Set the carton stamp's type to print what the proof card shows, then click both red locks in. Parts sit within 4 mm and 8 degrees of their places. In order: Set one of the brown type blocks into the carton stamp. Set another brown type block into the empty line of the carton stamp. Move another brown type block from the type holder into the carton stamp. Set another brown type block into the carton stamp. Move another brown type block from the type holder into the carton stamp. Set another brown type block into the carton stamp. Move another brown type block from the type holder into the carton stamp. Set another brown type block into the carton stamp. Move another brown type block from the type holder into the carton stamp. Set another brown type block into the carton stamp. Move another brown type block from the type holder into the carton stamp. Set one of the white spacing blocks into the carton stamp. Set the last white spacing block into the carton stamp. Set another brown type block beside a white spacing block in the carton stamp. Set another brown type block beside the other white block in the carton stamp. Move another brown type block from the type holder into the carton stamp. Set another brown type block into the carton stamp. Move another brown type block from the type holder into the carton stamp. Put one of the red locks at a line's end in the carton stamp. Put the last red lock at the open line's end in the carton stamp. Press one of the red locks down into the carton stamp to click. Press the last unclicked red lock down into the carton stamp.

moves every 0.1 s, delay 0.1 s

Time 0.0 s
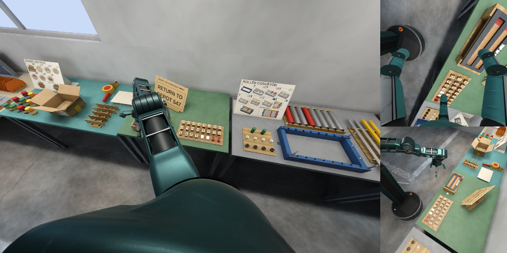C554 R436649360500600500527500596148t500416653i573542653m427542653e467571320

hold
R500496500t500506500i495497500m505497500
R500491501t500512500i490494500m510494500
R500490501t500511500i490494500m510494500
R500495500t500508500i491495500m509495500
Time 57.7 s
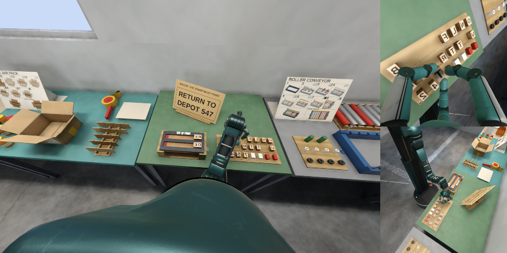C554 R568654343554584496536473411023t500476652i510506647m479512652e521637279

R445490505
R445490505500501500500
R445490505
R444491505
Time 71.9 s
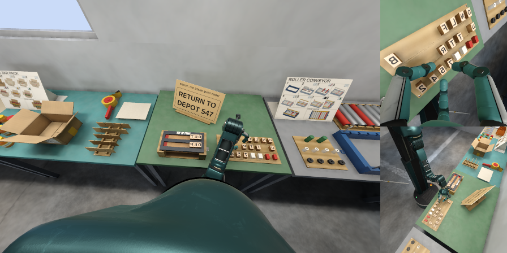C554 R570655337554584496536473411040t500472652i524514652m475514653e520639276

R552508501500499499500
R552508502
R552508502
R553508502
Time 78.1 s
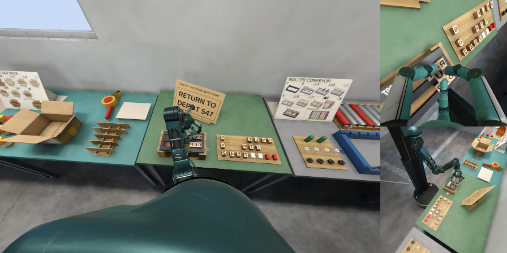C554 R505647348555584496536473411024t500477652i511506648m479512652e494636284

R479512502
R494514501
hold
hold
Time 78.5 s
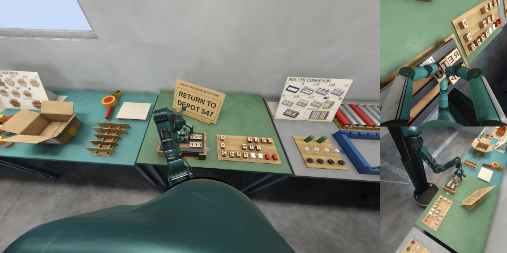C554 R497651348555584496535472411024t500477652i511506648m479512652e489636284

hold
R500500500
R500501500
R501502500500500501500
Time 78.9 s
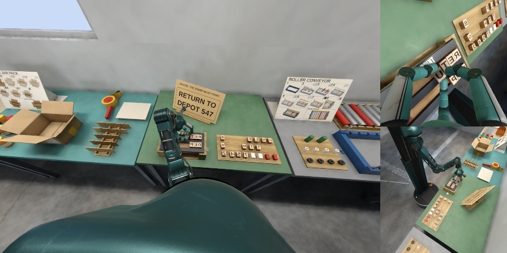C554 R497652348554584496536473411024t500477652i511506648m479512652e489636283

R502503500
R503504500
R502505500500499500500
R501506500
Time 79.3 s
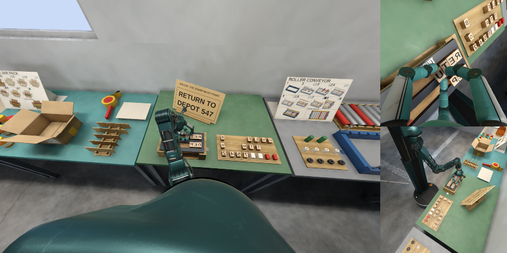C554 R498653349554584496536473411024t500477652i511506648m479512652e490636283

R501505500
R502505500
R502504500
R502502500
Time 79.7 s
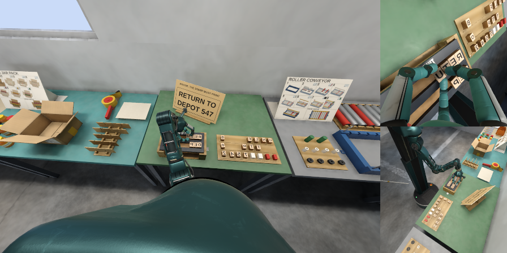C554 R498655349554584497537473411024t500477652i511506648m479512652e491637282

hold
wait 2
Rt500504498m506497498
Rt500501500m501500500
Rt500499500i501501500m499500500
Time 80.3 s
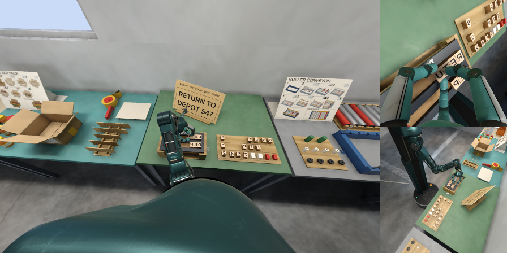C554 R499655349554584497537473411024t500476652i511506648m479512652e491637281

R500499500t500499500i502501500m499501500
Rt500498499i503502500m498501499
Rt500497500
Rm498501500
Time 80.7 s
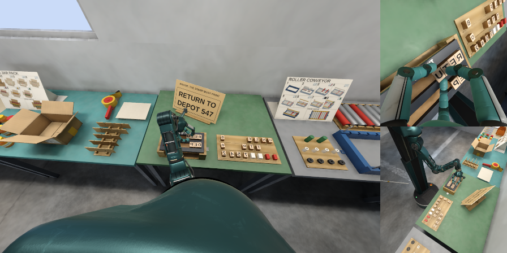C554 R499655349554584497537473411028t500474652i512507648m477514652e491637282

Rt500499500i505503502m499500500
Ri508504503
Ri508505503
R501495500i506504503
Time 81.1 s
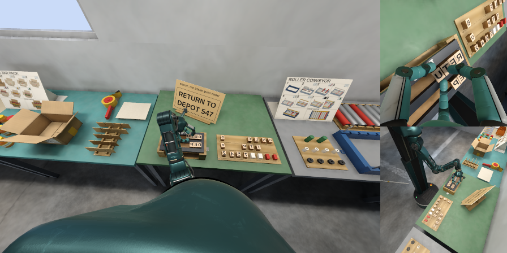C554 R499655349554584497537473411034t500472652i517510649m475514652e491637282

R501486499t500499501i504502502
R512482500
R530486501i502501500
R546493501500501499500
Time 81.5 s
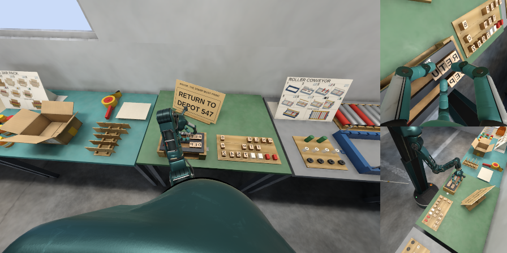C554 R501651349554584497537473411039t500471653i523513652m476514652e491636283

R553497501499501498500i501501500
R556500502
R555501502500500498500
R554503501
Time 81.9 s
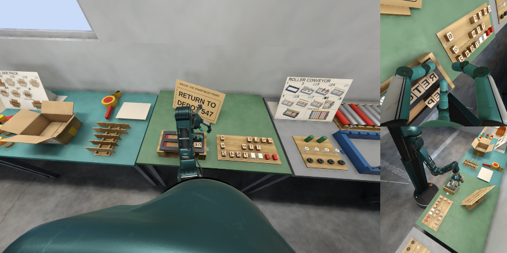C554 R521649349555583496536472411040t500471653i525514652m476514652e500637284

R555505501500500498500
R555507501500500498500
R555508502
R555509502500500498500
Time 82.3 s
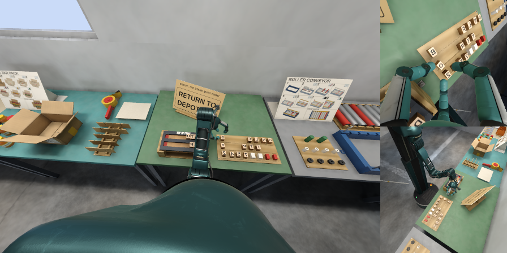C554 R545651350557582496535471411040t500471653i525514652m476514652e510637284

R554509502
R554508502500500498500
R555508502
R555509501501499498500
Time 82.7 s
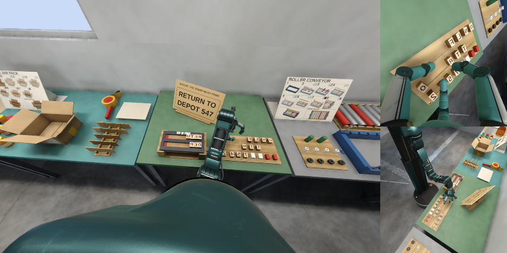C554 R568654351559581495534470411040t500471653i525514652m476514652e519635284

R555508501501499498500
R554508501500500498500
R554508502500500498500
R554509502
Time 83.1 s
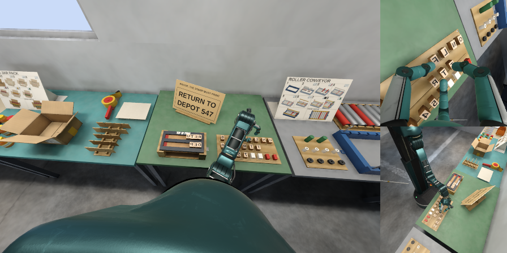C554 R591658351560580495533469411040t500471653i525514652m476514652e530631286

R555508502501500498500
R554508502
R551508502
R541508502500499499500
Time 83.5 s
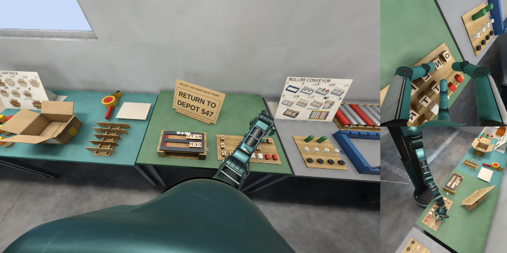C554 R615662352562578495532469411040t500471653i525514652m476514652e542622289

R526510501
R512509501
R504505501
hold
